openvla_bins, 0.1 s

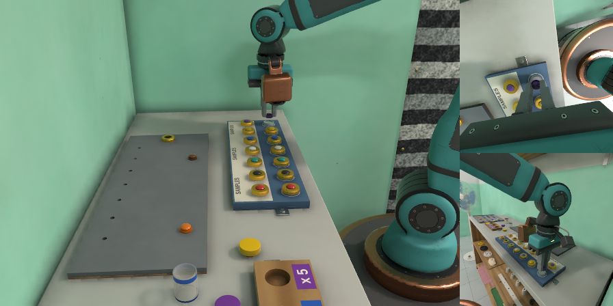R 104 -109 1098, 2 91 42, 100 -3 2, 15. Camera 414, -2 -91 -42

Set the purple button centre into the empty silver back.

128 130 129 128 128 128 24
